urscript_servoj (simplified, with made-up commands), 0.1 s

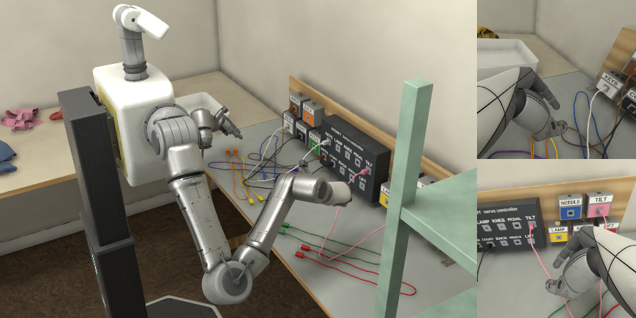R joints -4 42 -7 133 36 -62 65, 526 -294 964, 19 60 -77, 96 -29 1, 12, tips 15 31 134, 17 71 135, 7 47 80, -11 44 71. L joints -7 24 -29 130 -32 -86 121, 500 300 922, 68 -19 -71, -26 -97 0, 13, tips 15 -30 134, 16 -71 136, 7 -47 80, -11 -43 71. Torso joints 789. Base. Camera -281 -1371 1916, 36 78 -52, 89 -44 -4
right: servoj([-0.0710, 0.7387, -0.1176, 2.3259, 0.6328, -1.0872, 1.1272])
right: rq_move(226)
right: set_thumb([0.015, 0.031, 0.134])
right: set_index([0.017, 0.071, 0.135])
right: set_middle([0.007, 0.047, 0.080])
right: set_ring([-0.011, 0.044, 0.071])
left: servoj([-0.1176, 0.4219, -0.5027, 2.2628, -0.5518, -1.4996, 2.1051])
left: rq_move(224)
left: set_thumb([0.015, -0.030, 0.134])
left: set_index([0.016, -0.071, 0.136])
left: set_middle([0.007, -0.047, 0.080])
left: set_ring([-0.011, -0.043, 0.071])
set_torso([0.789])
set_base([0.000, 0.000, 0.0000])

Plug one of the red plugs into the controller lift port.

right: servoj([-0.1136, 0.8644, -0.0840, 2.2714, 0.9082, -0.9470, 0.9243])
right: set_index([0.016, 0.071, 0.135])
left: servoj([-0.1168, 0.4214, -0.5030, 2.2620, -0.5523, -1.5008, 2.1048])
left: set_index([0.016, -0.071, 0.135])
left: set_middle([0.007, -0.048, 0.079])
left: set_ring([-0.011, -0.044, 0.071])
set_base([0.000, 0.000, 0.0001])
